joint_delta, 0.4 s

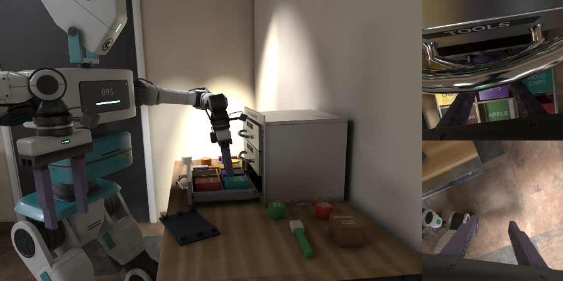R joints 126 80 -119 130 -81 91 50, 329 -331 159, 0 0 -100, -2 -100 0, 63. L joints 74 60 -79 117 -106 91 -94, 430 279 76, 12 7 -99, 50 -87 0, 65. Torso joints 289. Base. Camera 849 -724 417, -43 88 -20, 90 43 -4

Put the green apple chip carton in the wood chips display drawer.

L511501508504513513500498 B500500500
